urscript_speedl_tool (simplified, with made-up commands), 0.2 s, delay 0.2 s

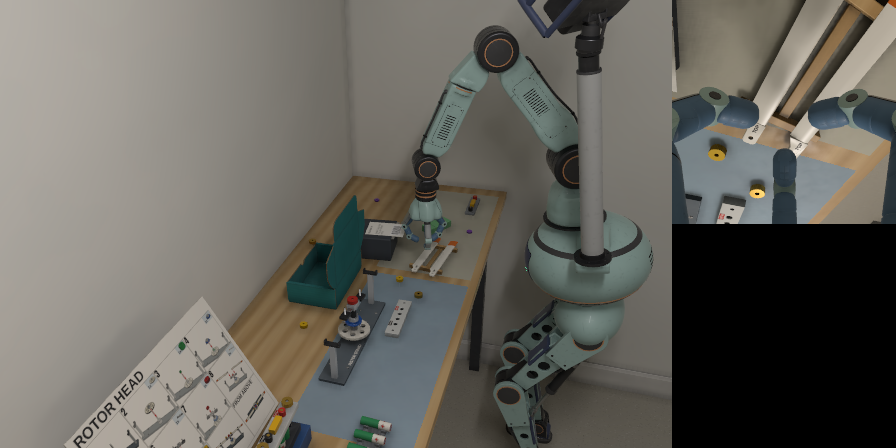R 206 973 1620, 0 100 0, 87 0 -49, 38, tips 0 -27 133, 23 13 132, -23 14 132. Base. Camera 1040, -3 48 88, 100 6 0

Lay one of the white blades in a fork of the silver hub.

speedl(in_tool([-0.001, 0.004, 0.011, 0.00, 0.00, 0.00]), a=5)
rq_move(187)
set_thumb([0.000, 0.000, 0.000])
set_index([0.000, 0.000, 0.000])
set_middle([0.000, 0.000, 0.000])
set_base([0.000, 0.000, 0.00])
